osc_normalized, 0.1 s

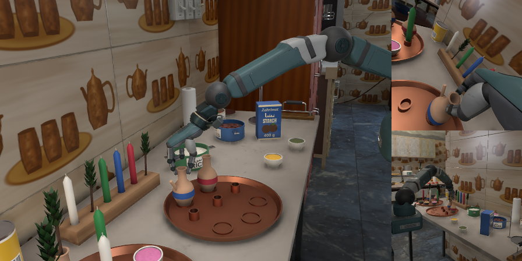R 636 499 111, -6 11 -99, 87 50 0, 9, tips 16 30 124, 15 63 126, 7 45 63. Base. Camera 143 1243 529, 48 -82 -32, -87 -49 -5

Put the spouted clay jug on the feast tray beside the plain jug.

[0.001, 0.000, -0.006, 0.000, 0.000, 0.000, 1.00, -0.003, -0.014, 0.006, -0.003, 0.014, 0.004, 0.000, 0.000, 0.000, 0.000, 0.000, 0.000]
